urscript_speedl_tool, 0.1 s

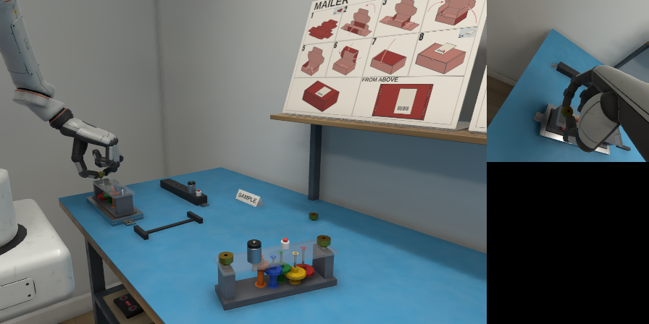R -426 284 1020, 3 100 3, 88 -4 47, 2, tips 14 49 155, 35 81 157, 9 63 98, -14 59 88, -31 58 79. Base. Camera 361, 0 23 97, 100 1 0

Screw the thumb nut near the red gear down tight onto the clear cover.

speedl(in_tool([0.000, 0.000, 0.000, 0.00, 0.00, 0.00]), a=5)
rq_move(255)
set_thumb([0.014, -0.001, -0.009])
set_index([-0.015, 0.000, 0.002])
set_middle([0.000, 0.000, 0.000])
set_ring([0.000, 0.000, 0.000])
set_little([0.000, 0.000, 0.000])
set_base([0.000, 0.000, 0.00])
